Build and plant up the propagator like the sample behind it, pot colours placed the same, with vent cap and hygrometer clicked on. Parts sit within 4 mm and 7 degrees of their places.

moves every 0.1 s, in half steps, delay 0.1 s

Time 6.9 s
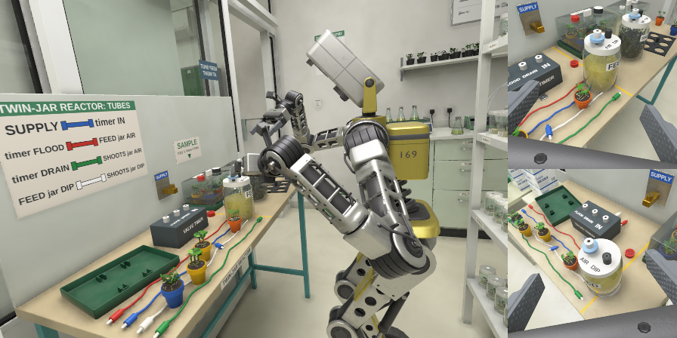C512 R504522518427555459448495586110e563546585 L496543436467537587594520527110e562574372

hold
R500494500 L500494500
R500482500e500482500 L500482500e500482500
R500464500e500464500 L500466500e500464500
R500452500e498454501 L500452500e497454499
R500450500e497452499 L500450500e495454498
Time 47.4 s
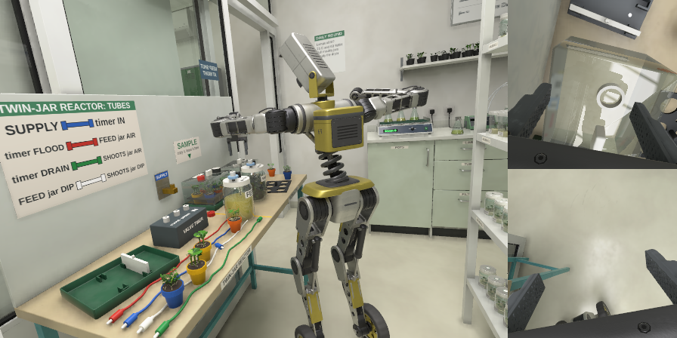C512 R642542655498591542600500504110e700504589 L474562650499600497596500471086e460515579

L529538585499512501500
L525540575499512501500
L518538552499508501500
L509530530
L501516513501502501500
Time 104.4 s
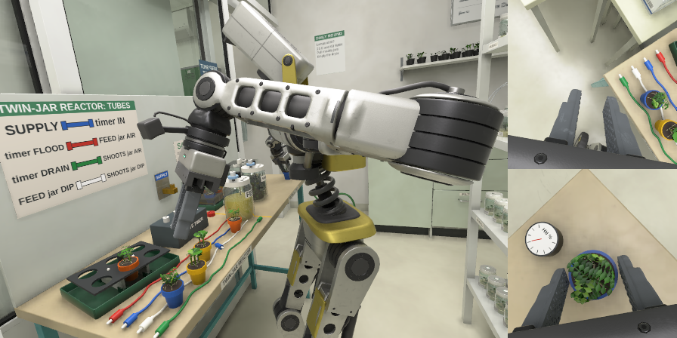C512 R542592634535590527561500421051e564512568 L466543348461591484462500592026e547512321

R500500500500500500497
hold
R500500500500500500497
hold
R497486499500498500500
R494462496
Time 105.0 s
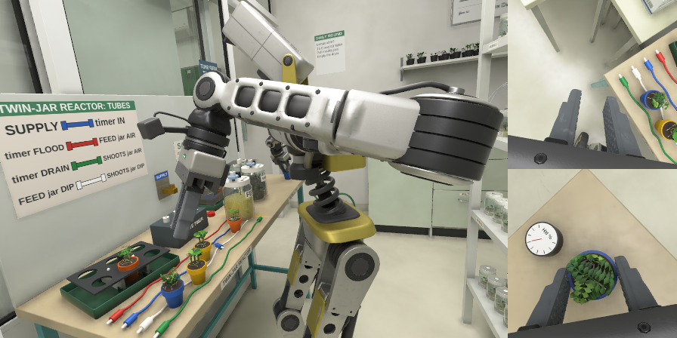C512 R542592634535590527561500421048e564512568 L466543348461591484462500592026e547512321

R479442487500494500500
R459432476500488500500e509472492
R442432466500480500500e511472489
R430436458500476500500e502474495
R421442453500474500500e496478500
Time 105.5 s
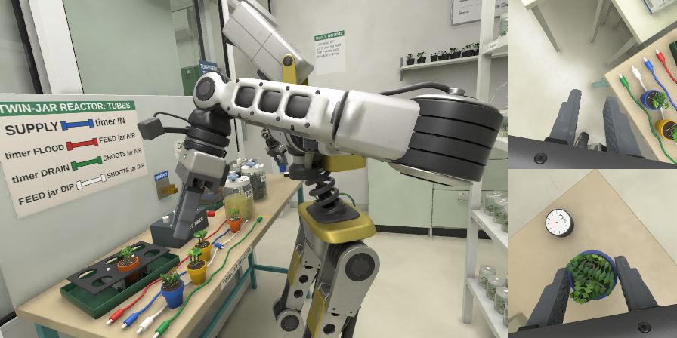C512 R532575628531590531570500429048e566503565 L466543348461591484462500592026e547512321

R418446450500474500500e491484504
R416452446500472500500
R417456442500472500500
R416460440500470500500
R415464438498470501500e472500516
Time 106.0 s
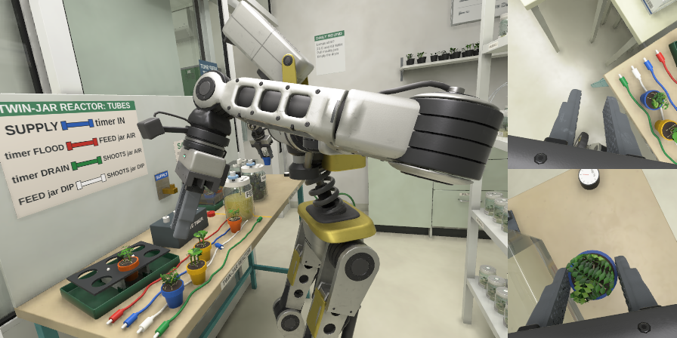C512 R512562615523590538585500447048e564500566 L466543348461591484462500592026e547512321

R416466436498470501500e467502519
R417468433500468500500e461502521
R418472429500468500500e454506524
R418476429500468500500e448512526
R419478426500468500500
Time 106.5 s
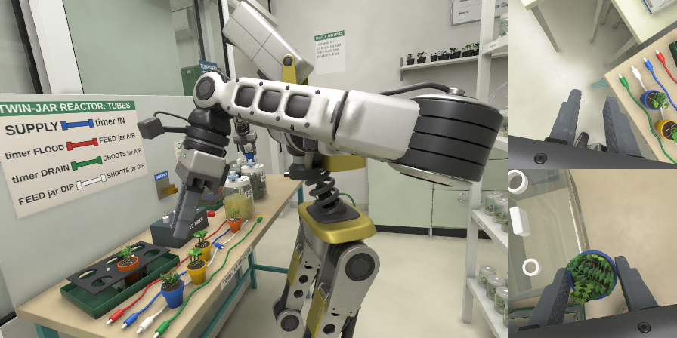C512 R489553597512590543596500474048e554500572 L466543348461591484462500592026e547512321

R420480423500468500500
R423482420498468501500
R424486419498468501500
R425490416500466500500
R427492414500466500500
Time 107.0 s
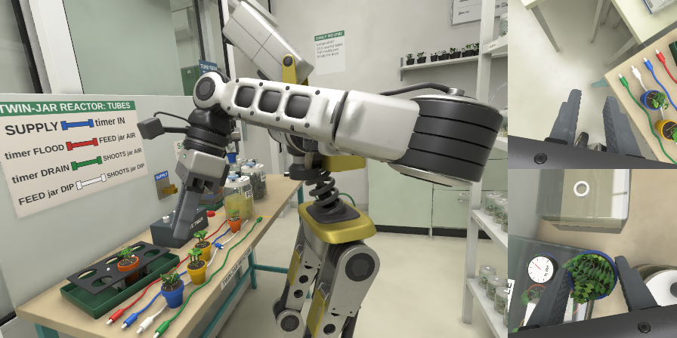C512 R467548575498590544600500504048e535504578 L466543348461591484462500592026e547512321

R428494413500466500500
R432496412500466500500
R433498409500466500500
R434500406498466501500
R438502405498466501500e402524470
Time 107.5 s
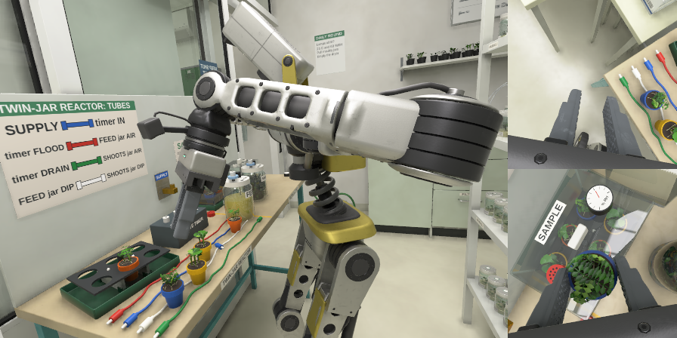C512 R446547549483590541592500538048e501515576 L466543348461591484462500592026e547512321

R442504403500468500500e406514462
R443506402500468500500e412504457
R444510400500466500500e419494452
R448512398499466503500e427480451
R453514398499466503500e436472451
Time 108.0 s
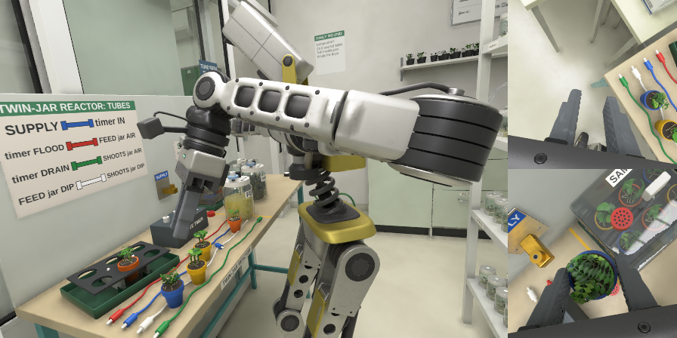C512 R432548525473590534578499563048e481516567 L466542348461591484462500592026e547512321

R454516398500466500500e440476445 Le503496501
R456518397500468500500e438490437
R458520396498468501500e444504435
R462520395498468501500e450506434
R466522395498468501500
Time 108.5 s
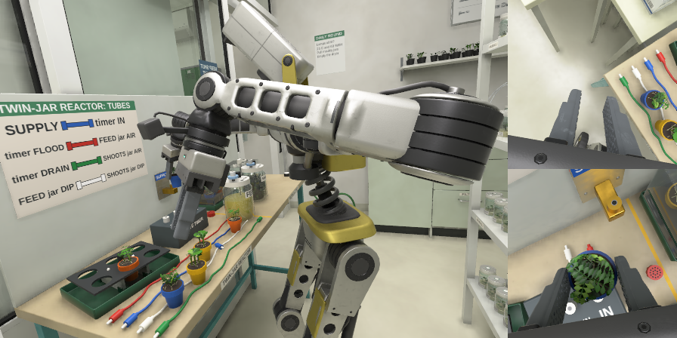C512 R419553494463590523553500585048e462513546 L466543348461591484462500592026e547512321

R466524395500468500500
R468526394500468500500
R472528392498468501500
R474528394498468501500
R476530393500470500500
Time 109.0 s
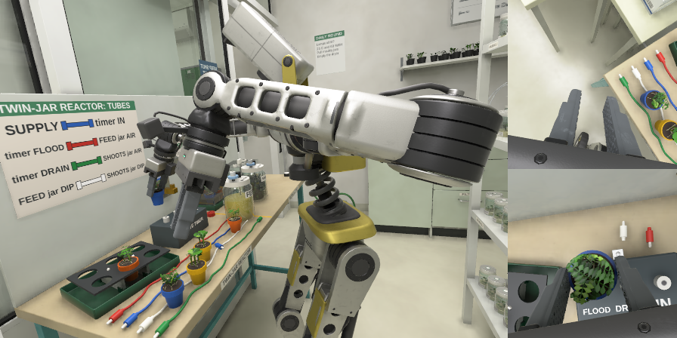C512 R411559467458590513528500596048e453515530 L466543348461591484462500592026e547512321

R479532394500470500500
R481532395498470501500
R485530409498474501500
R487524429498480501500
R492514456498488501500
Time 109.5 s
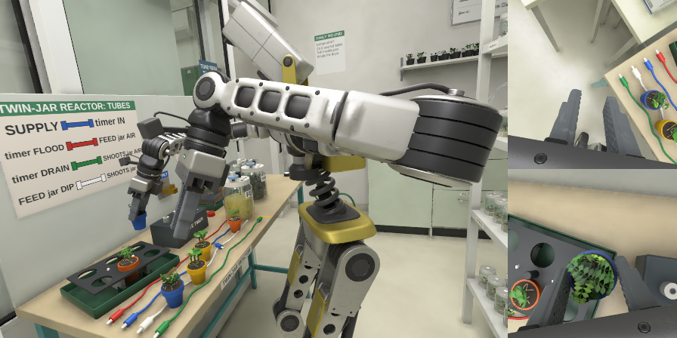C512 R405568440456590501501499600048e449519508 L466543348461591484462500592026e547512321

R497506482
hold
hold
hold
hold
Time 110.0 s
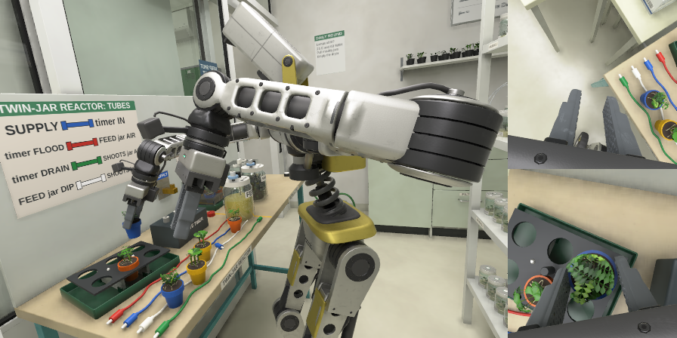C512 R404569434456590498496500600048e449520504 L466543348461591484462500592026e547512321

R501518502
R499538503
R499550503
R498552501502498499500
R500550500
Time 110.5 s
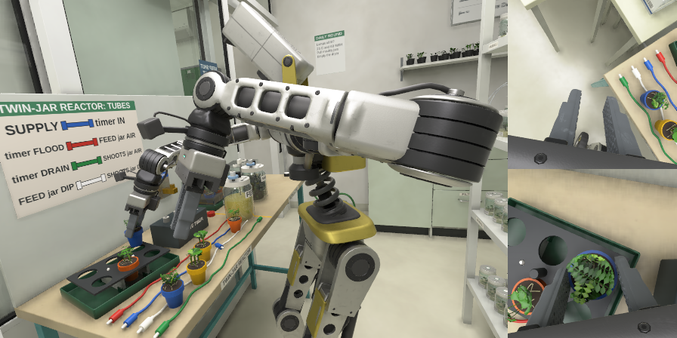C512 R404578434456590498496500600048e450524504 L466543348461591484462500592026e547512321

R500544500500500500500
R500534500
R500524500
R500512500
hold
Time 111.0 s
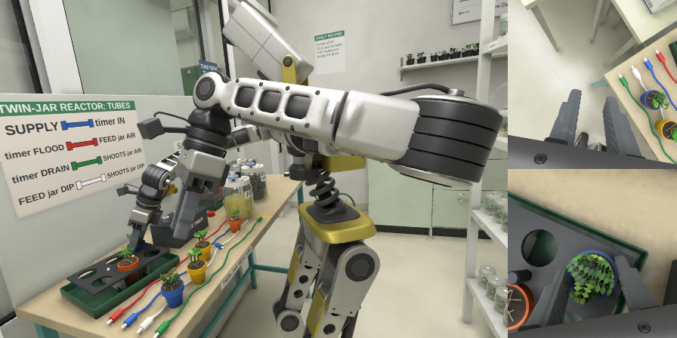C512 R404587434456590498495500600048e451529503 L466543348461591484462500592026e547512321

hold
R500500500500500500510
hold
R500496500 L503500497
R500472500 L514500481500492500500
